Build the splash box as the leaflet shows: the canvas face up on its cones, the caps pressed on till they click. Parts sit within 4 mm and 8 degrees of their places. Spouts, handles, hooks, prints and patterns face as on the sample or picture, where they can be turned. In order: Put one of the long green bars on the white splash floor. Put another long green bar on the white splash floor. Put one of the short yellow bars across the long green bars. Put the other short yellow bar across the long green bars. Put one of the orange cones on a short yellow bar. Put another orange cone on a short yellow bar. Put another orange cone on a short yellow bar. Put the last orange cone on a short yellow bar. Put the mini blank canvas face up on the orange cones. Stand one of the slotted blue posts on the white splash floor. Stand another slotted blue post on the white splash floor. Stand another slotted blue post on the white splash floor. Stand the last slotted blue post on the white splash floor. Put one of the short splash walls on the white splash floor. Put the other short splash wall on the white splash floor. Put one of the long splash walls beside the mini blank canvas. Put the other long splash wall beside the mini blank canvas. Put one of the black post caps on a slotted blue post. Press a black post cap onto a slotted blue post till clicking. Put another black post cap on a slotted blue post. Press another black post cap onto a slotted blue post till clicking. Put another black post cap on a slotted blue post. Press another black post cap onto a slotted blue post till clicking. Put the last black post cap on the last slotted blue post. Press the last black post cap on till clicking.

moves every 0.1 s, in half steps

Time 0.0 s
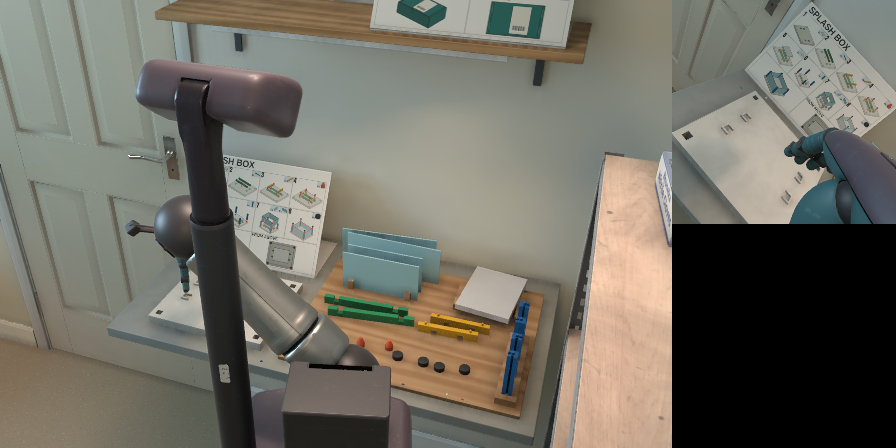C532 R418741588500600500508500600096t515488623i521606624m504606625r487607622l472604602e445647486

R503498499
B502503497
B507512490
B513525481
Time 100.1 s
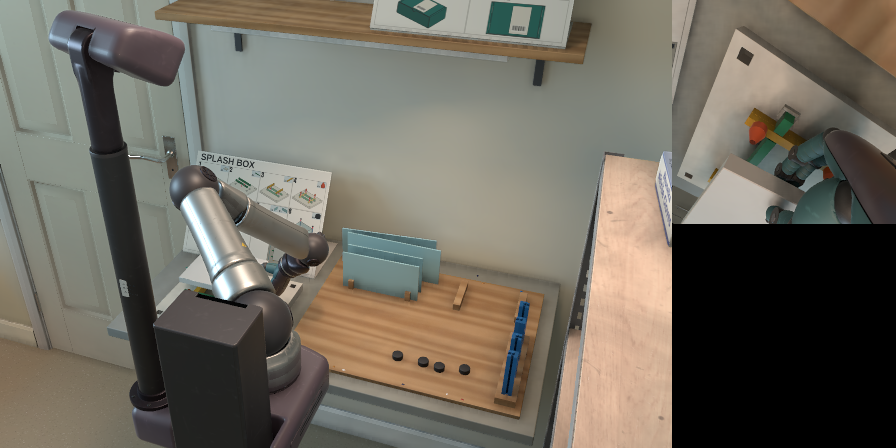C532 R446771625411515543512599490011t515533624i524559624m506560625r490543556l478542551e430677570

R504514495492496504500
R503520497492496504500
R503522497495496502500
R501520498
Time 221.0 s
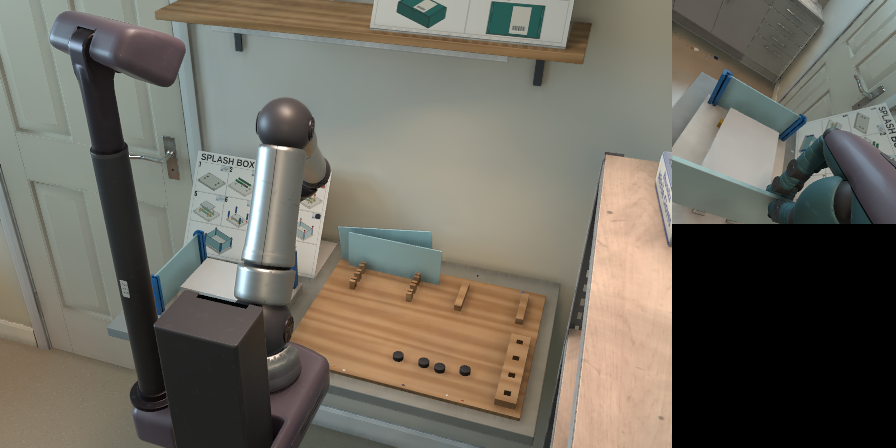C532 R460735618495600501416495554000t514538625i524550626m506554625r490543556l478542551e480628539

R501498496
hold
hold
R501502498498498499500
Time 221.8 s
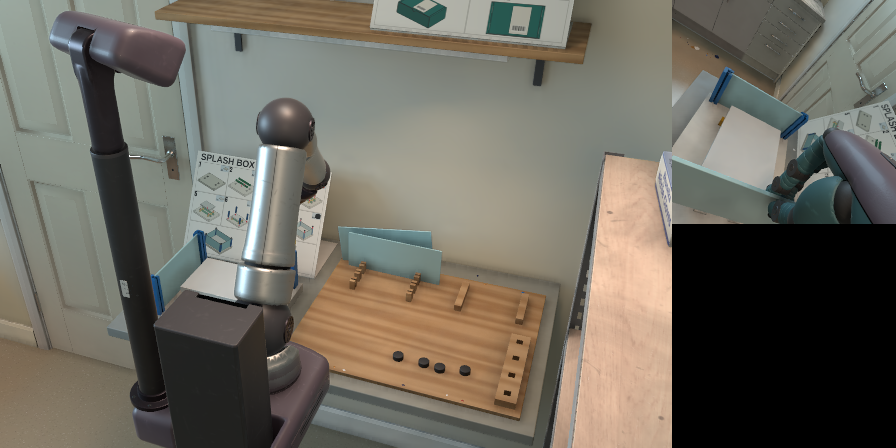C532 R460737618496600500416496553000t514538625i524550626m506554625r490543556l478542551e480629540

R501508496
R501508496t505516494m499494497
R501508498
R501508498
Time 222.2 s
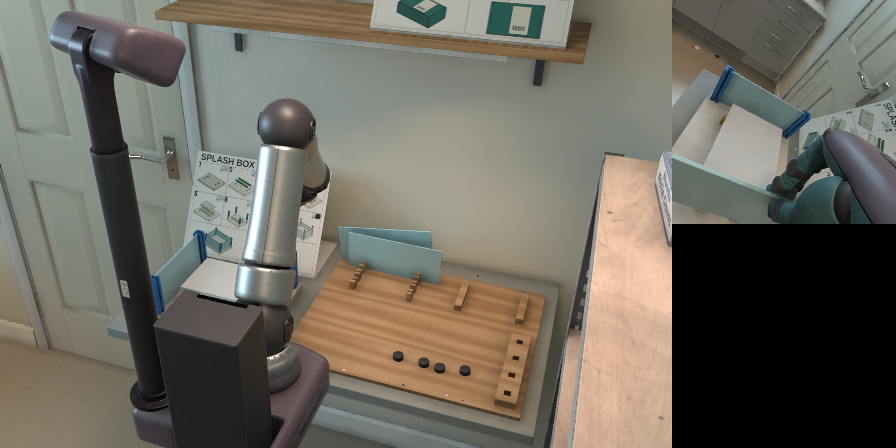C532 R460739618496600500416496553000t514538625i524550626m506554625r490543556l478542551e480629541

R501508498
hold
hold
hold
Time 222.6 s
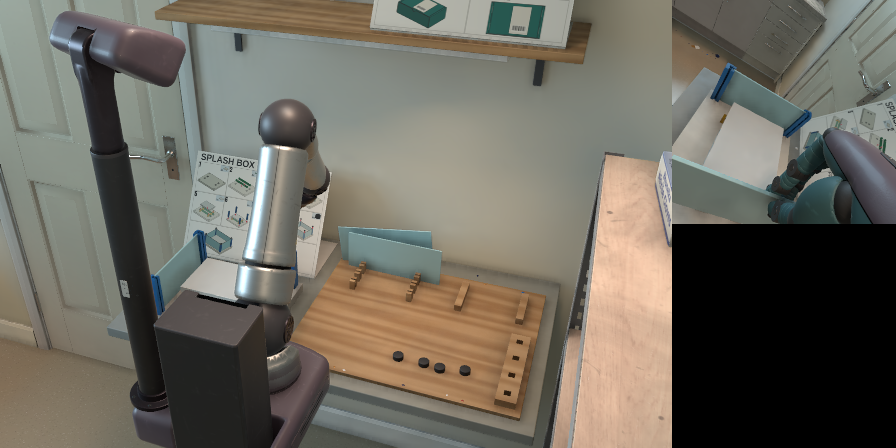C532 R460740618496600500415496553000t514538625i524550626m506554625r490543556l478542551e481630541

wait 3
R503498497
hold
hold
R503512497
R501528496
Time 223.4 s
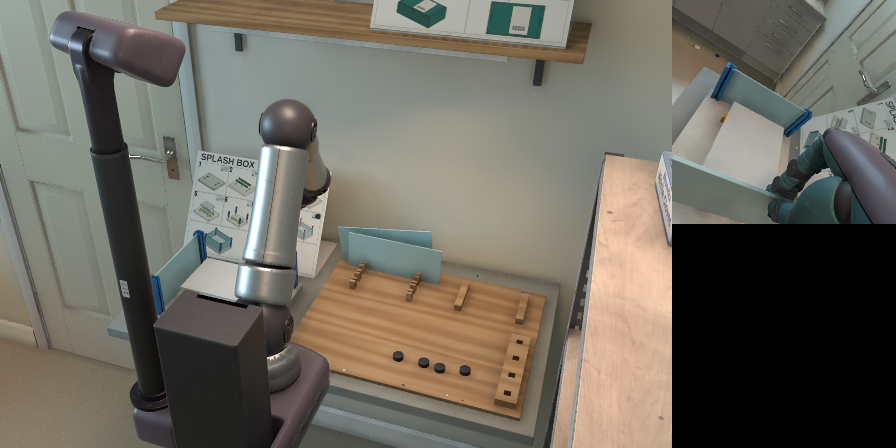C532 R461741618496600501416496553000t514538625i524550626m506554625r490543556l478542551e481630542

R501548496
R501562498
R501570498
R501574496e531540543
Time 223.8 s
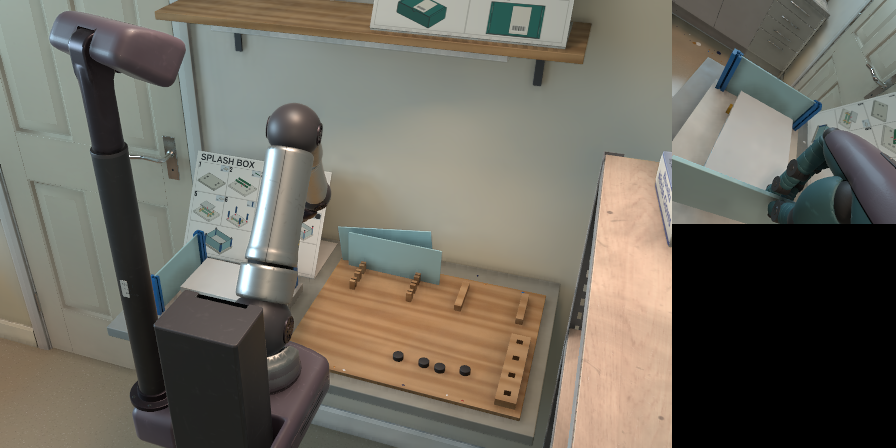C532 R461752618496600500416496553000t514538625i524550626m506554625r490543556l478542551e483634547

R501574496
R501572496501498503500
R501564496
R501552496
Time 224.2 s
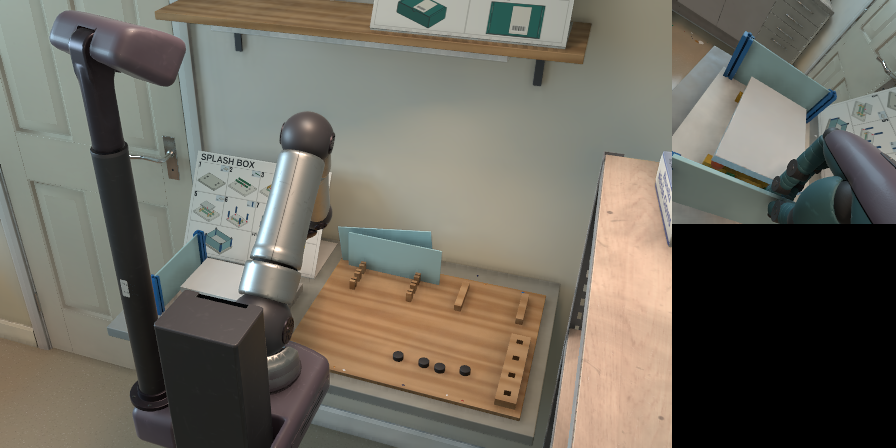C532 R460762618495600500415495553000t515538625i524550626m506554625r490543556l478542551e489641554

R503532497
R501514498
hold
hold
Rt503512496i499498499m500496498
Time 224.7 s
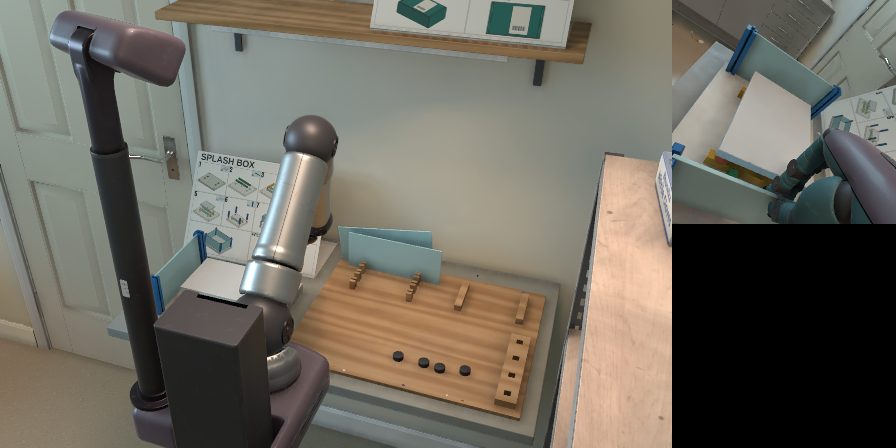C532 R461766618494600501415495552000t515538625i524550626m506554625r490543556l478542551e490644556

Rt501504499i500499500m500499500
Rt500499500i500501501m500501500
Rt500497500i500504501m500503500
Rt500495500i500506501m500505500
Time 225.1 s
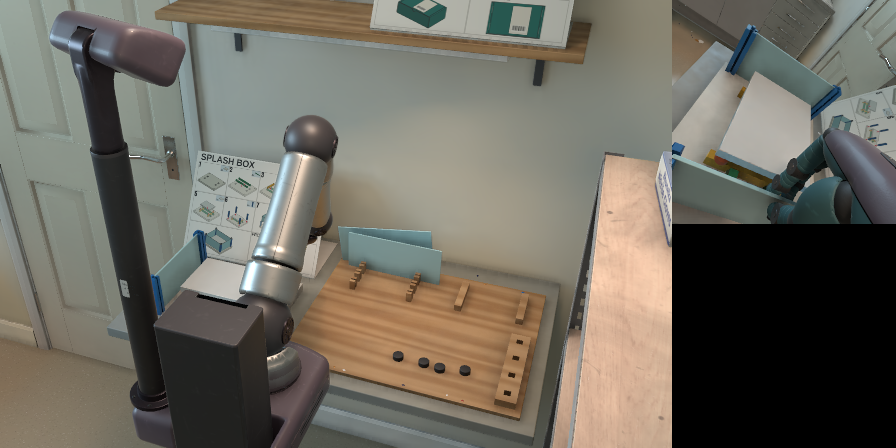C532 R461767618495600501415495553003t514536625i523552626m506556625r490543556l478542551e490644556

Rt501492499i501514499m500509500r500498504l500499504
Rt501495499i501516498m500505500r500499504l500499503
Rt501498500i500512499r500498507l501498506
Rt500501500i500502499l500500503
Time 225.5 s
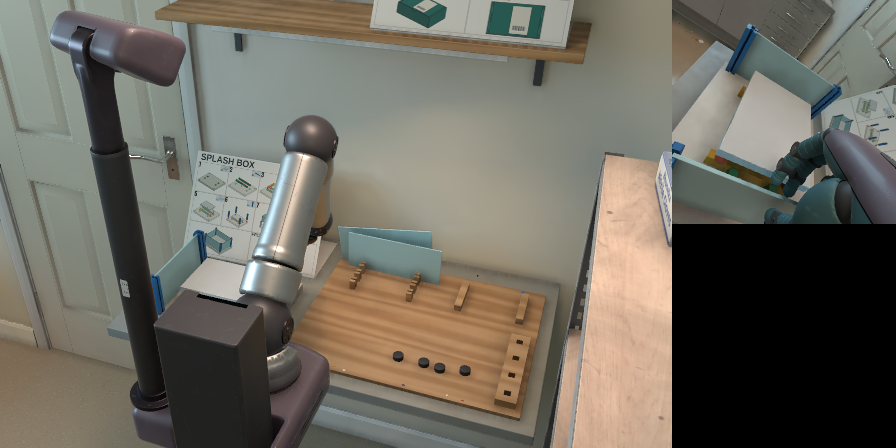C532 R461767618495600501415495553019t515530624i524567625m506562625r490541562l478540556e490644556

Ri500497500r500500504l500500503
R501496498i500496500r500500502l500500502
R503480499r500500502
R503464499500502500500
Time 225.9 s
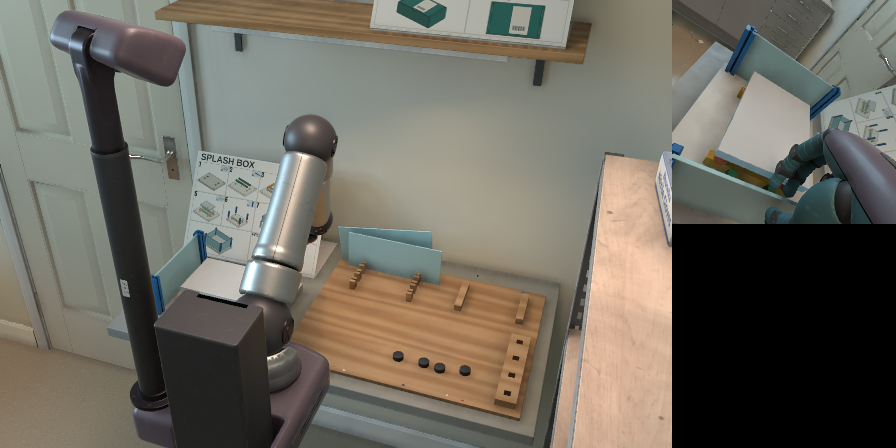C532 R461765618495600501415495553016t515531624i524563625m506562625r490541565l478540558e490643556

R506456500501510498500r500499501l501500501
R511458504503522499500
R520462509503532497500r500500501
R528466517503540497500m501501500l500499501
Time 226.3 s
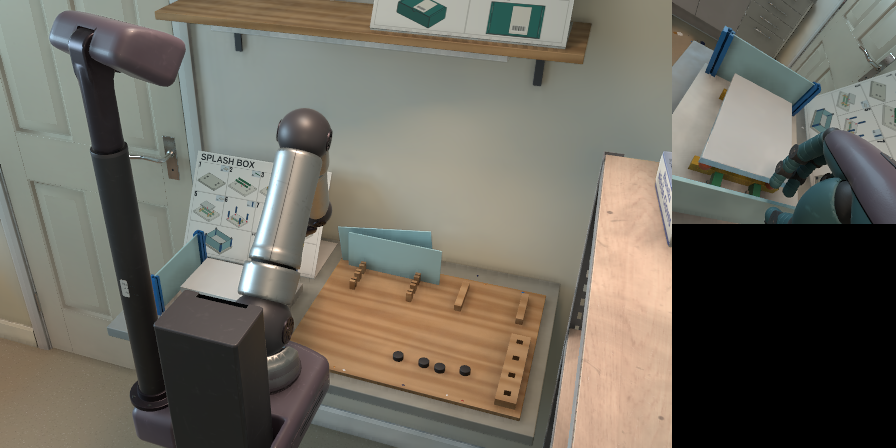C532 R462759619496600502421495561016t515531624i524562625m506562625r490540566l479540559e488638551

R543468528503548497500t500504499i499497499m500499500r499500500l500499500
R557470538503554497500t500502500i500498500l500499500
R571474549504560495500t500503500i500498500r500500499e501490485
R583478558505562493500t501507498i500497499m500497499r500500497l500501498e500496494
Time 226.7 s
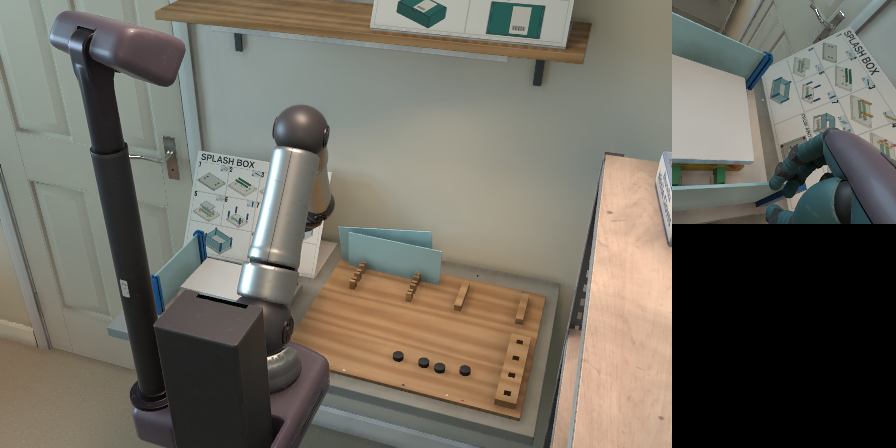C532 R472754627499600505446496584012t515534624i524560625m506561625r490540565l479539559e486635547

R593484566505564493500t500501500i500499500m500499500r501500500l501500500e495504507
R599488572505564493500t500498501i500501501r500500501l500500501
R609494580505564493500i500502501
R618498585503562492500
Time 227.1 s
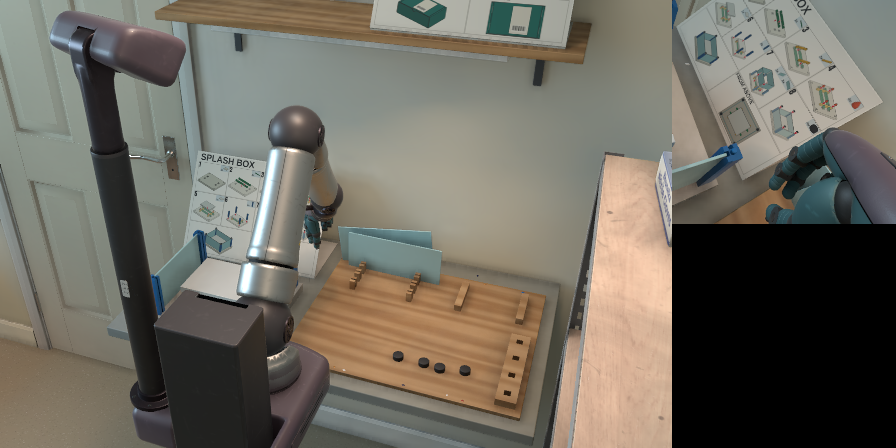C532 R487753637504600506476495597011t515534624i524560626m506560625r490540566l478539559e484637550

R626502592503560492500
R629502596503558492500
R632502599503552492500
R630504598500546494500e445614588
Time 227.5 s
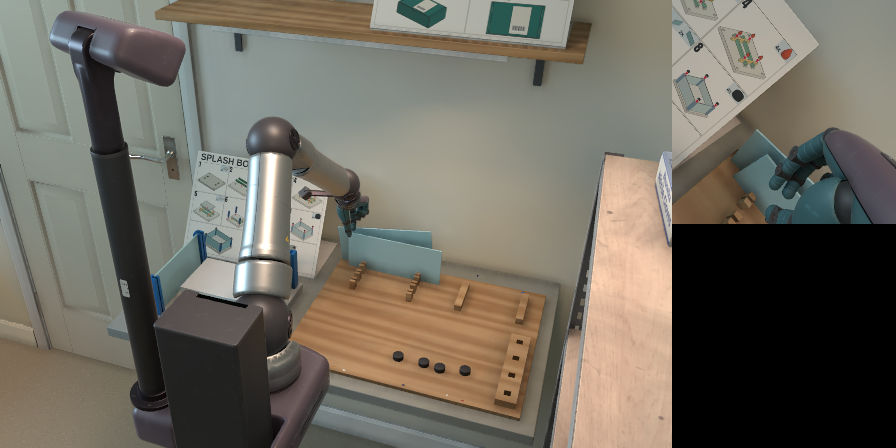C532 R512754655510599504513495599012t515533625i524560626m506560625r490540566l478539560e472648563

R620506590500538494500
R607510579499530496500
R583514560499518496500
R560518541501510496500
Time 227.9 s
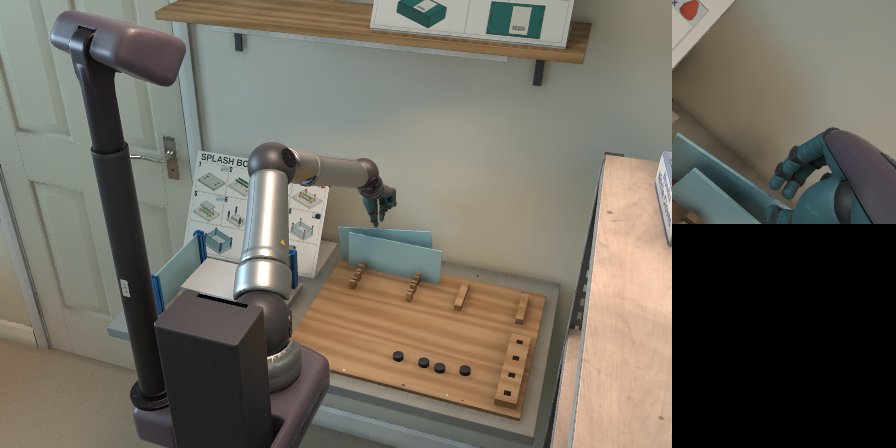C532 R529755669512599501529495596012t515533625i524560626m506560625r490540566l478539560e469667575

R533514520501504498500
hold
hold
hold
hold
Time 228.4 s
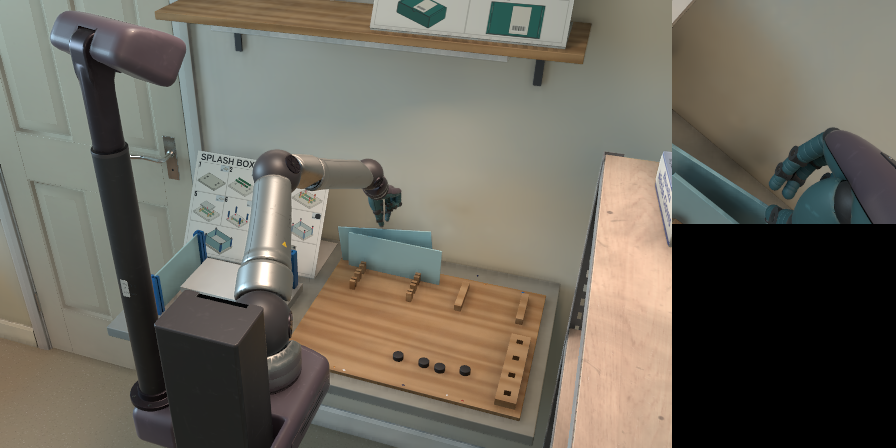C532 R532757671513599501530495595012t515533625i524560626m506560625r490540566l478539560e471672577

R505514498500502500500
R508530496
R508542496
R506544496
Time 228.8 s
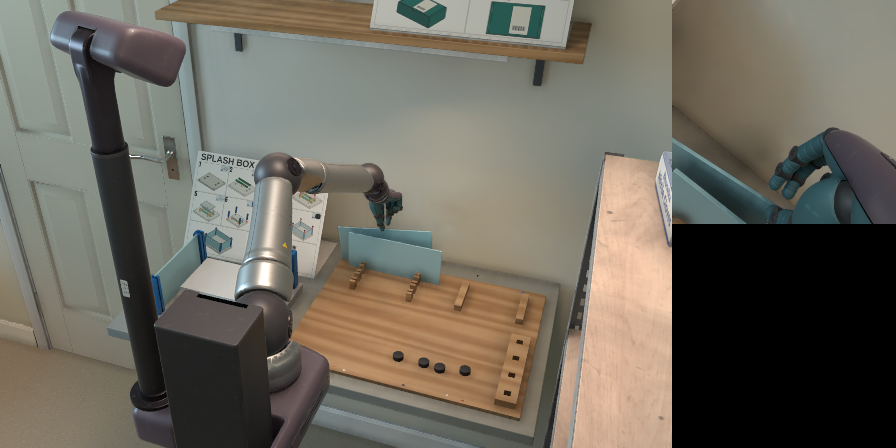C532 R533761670513599501531495595012t515533625i524560626m506560625r490540566l478539560e472674578

R506530496
hold
hold
Rt500506500i500494500m500496501
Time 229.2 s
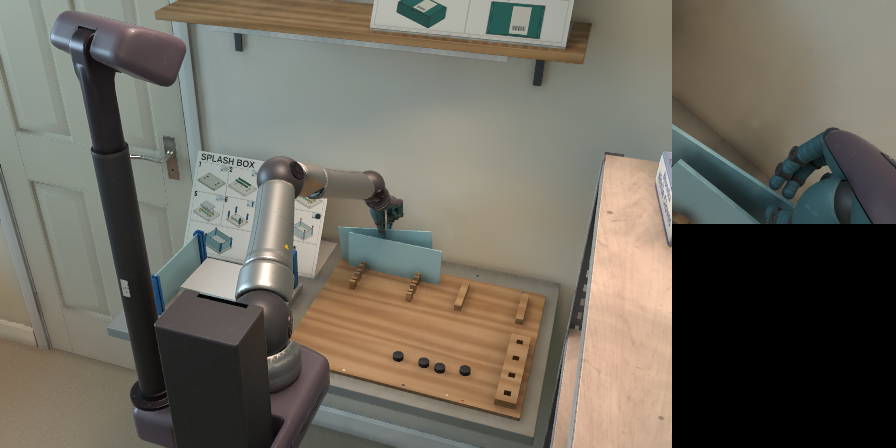C532 R533765670513599501531495595012t515533625i524560626m506560625r490540566l478539560e473676579

hold
Rt500506500i500494500m500496501
Rt500506500i500494500m500494500
Rt500501500i500498500m500494500
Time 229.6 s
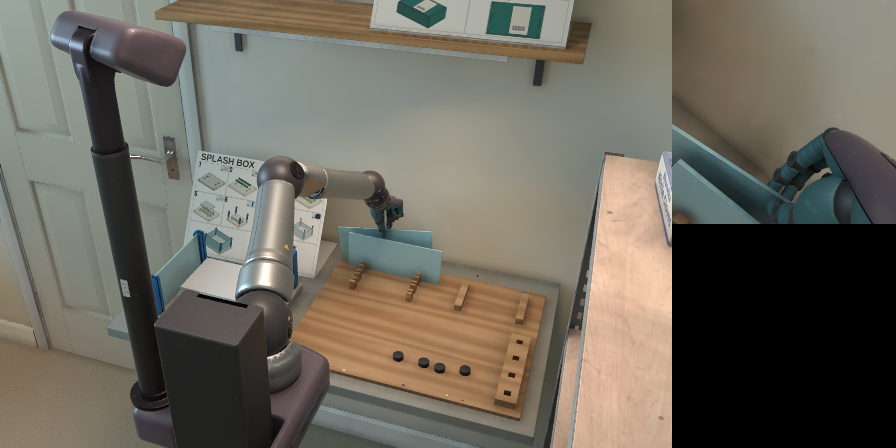C532 R533765670513599501531495595001t515539625i524555626m506556626r490540566l478539560e473676579

R501500498t500505498i499497498m500498498
Rt501510496i498495497m500498497r500500498l501500498
Rt502517494i499494497m500497497r500500497
Ri499493497m500495497l501501497
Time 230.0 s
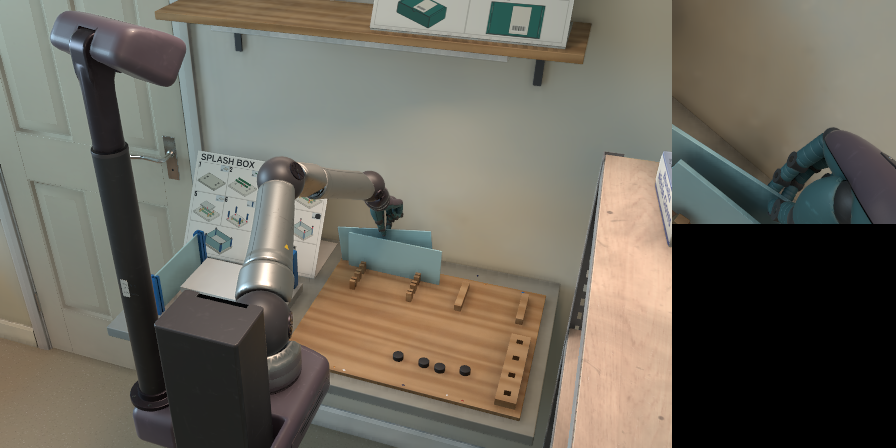C532 R533765670513599501531495595000t515540624i524554626m506555625r490540564l479539558e473677579

Rt501513495r500500497
Rr500500497l501501497
hold
Rr500500497l500500498
Rl500500498
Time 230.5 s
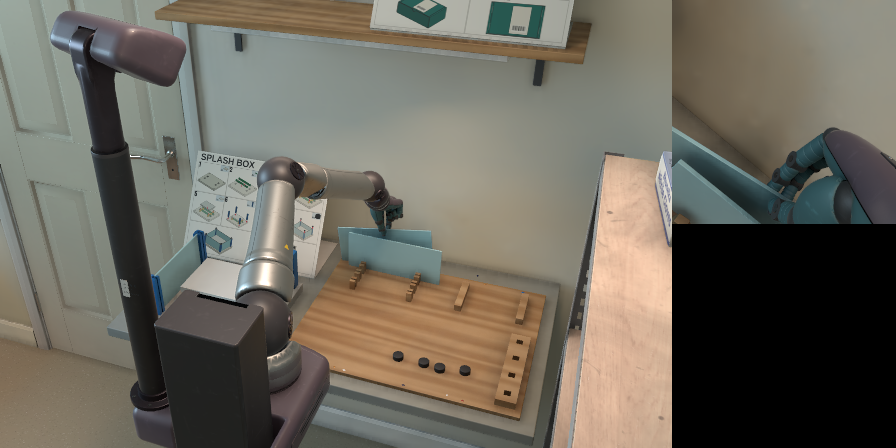C532 R533765670513599501531495595000t515540624i524554626m506555625r490540560l479540555e473677579

hold
R501488496t502515494i497492496m499494497r500501498l500501498
R501472496t502516494r500501498
R499444497i498491497l500501498
R499416497m500493497r500501499e490464488
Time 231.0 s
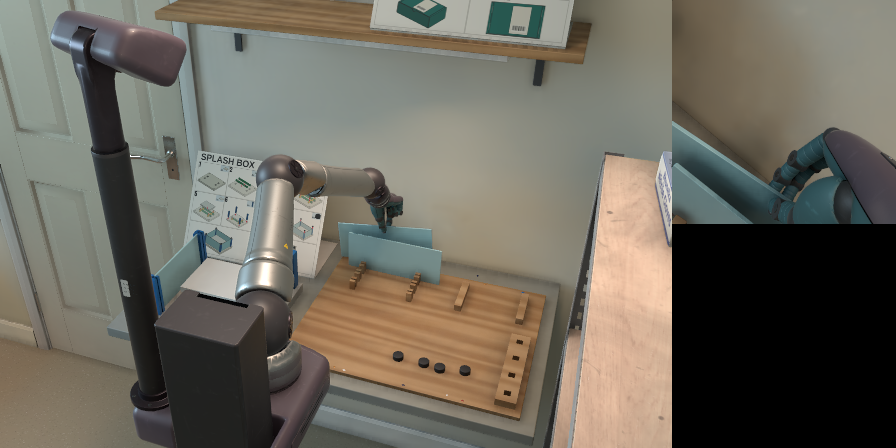C532 R533761670513599501531495595000t515541624i523554625m506555625r490541557l478541552e472675578

R498388495e486450480
R493364491e482438474
R484356486499502502500r499501499e473434469
R471360479501502503500
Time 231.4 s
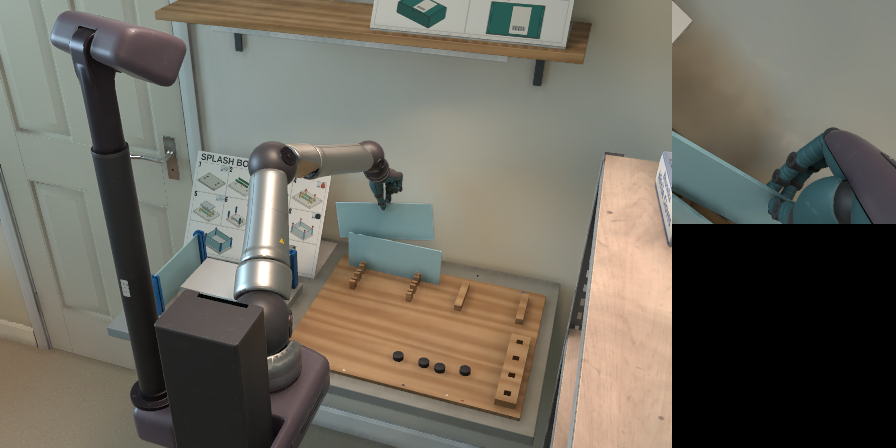C532 R532741670513599501531495595000t515541624i524554626m507555625r490542557l478541551e469665574

R457384472
R443418462504502501500
R426454452508502501500
R407480441515500499500
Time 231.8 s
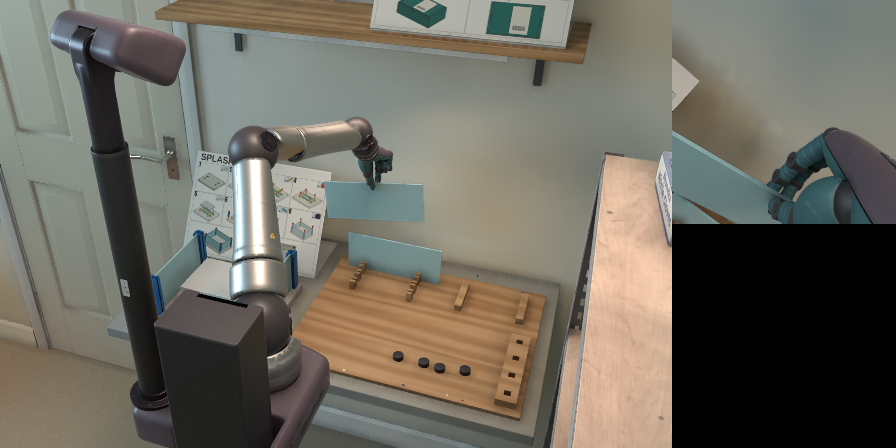C532 R523726665512599504532493594000t515541624i524554626m507555625r490542556l478541551e460653567

R387498429520500497500e433416416
R372506418523500496500e446412402
R366510413525500496500
R364512410525500496500
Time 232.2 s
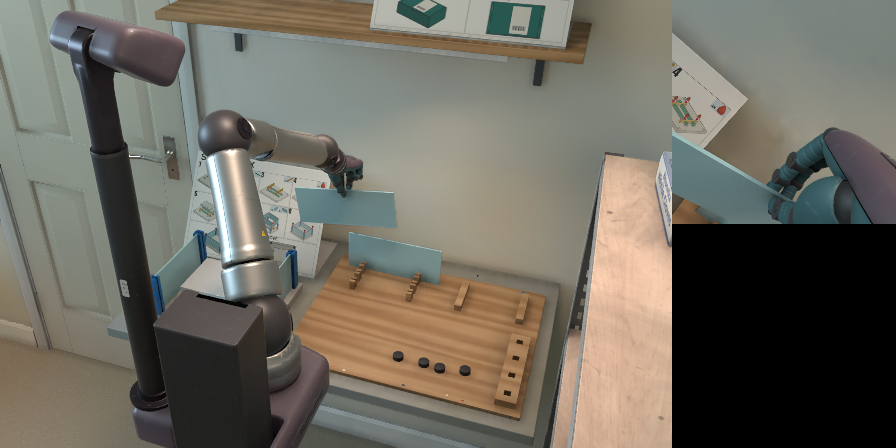C532 R503726653514598517532479593000t515541624i524554626m507555625r490542556l478541551e450638551

R364512410523502496500
R364510410520502497500e510444414
R362508412515502499500e482462427
R360508415e462474435
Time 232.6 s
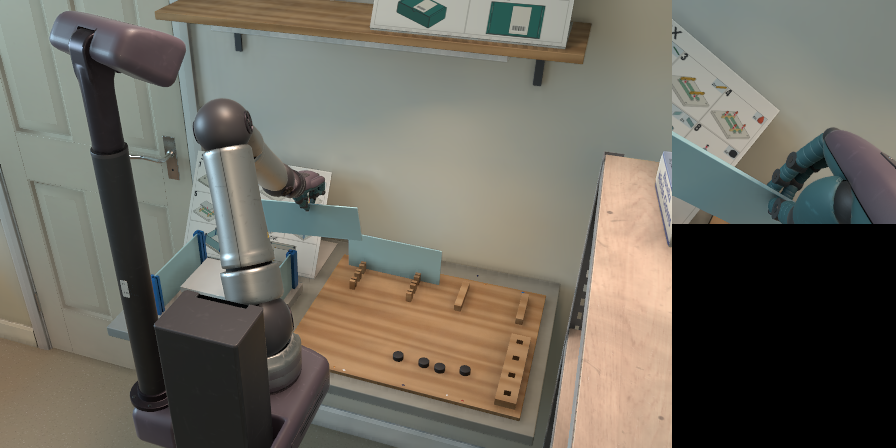C532 R480728639516594529532467589000t515541624i524554626m507555625r490542556l478541551e452627536

R362508416501502504500
R366508417494504506500
R366506417488504509500
R366508417483502511500
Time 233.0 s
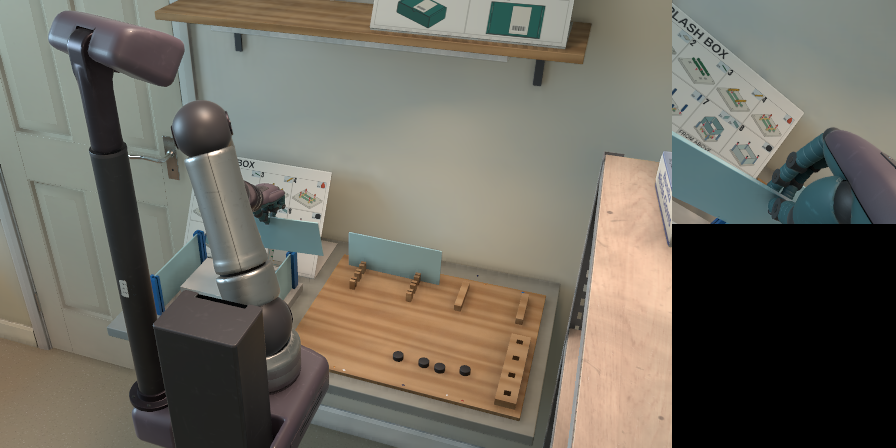C532 R456729626514595528534469589000t515541624i524554626m507555625r490542556l478541551e446624525

R365508419478502513500
R365508419476502515500t503516494i497491496r500501499
R372508424474502514500
R383512430476502513500
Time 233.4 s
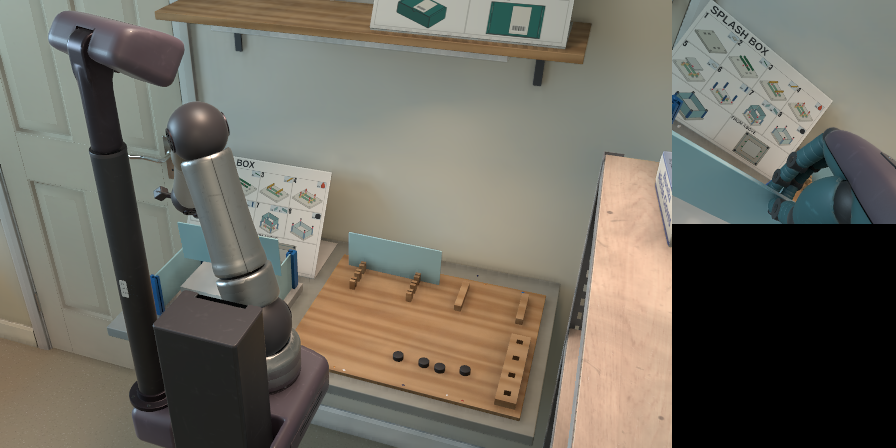C532 R433731613507599516537483591000t515541624i524554626m507555625r490543556l478541551e446622520

R406514443480502510500
R432520458485500507500
R458520474490500505500
hold
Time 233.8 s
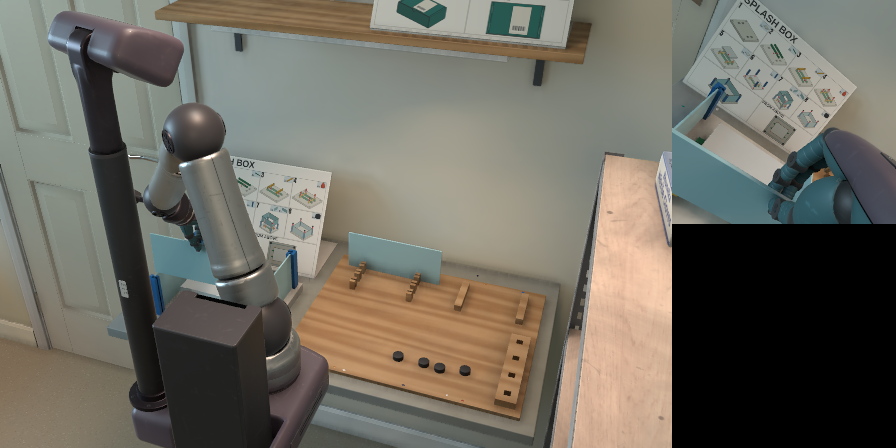C532 R419734605503600506538494592000t515541624i523554626m507555625r490543556l478541551e444623520

hold
hold
hold
R502506494505502498500
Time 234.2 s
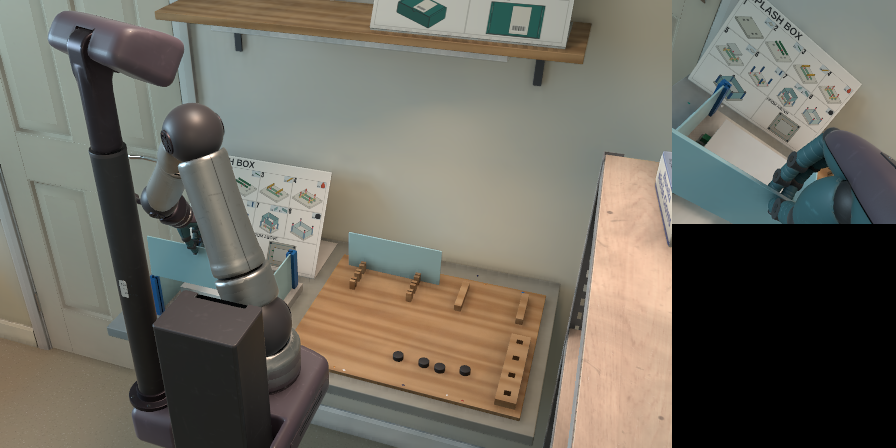C532 R418735604502600505538495592000t515541624i523554626m507555625r490543556l478541551e444623521

R502512494510504495500
R502512494510504495500
hold
hold
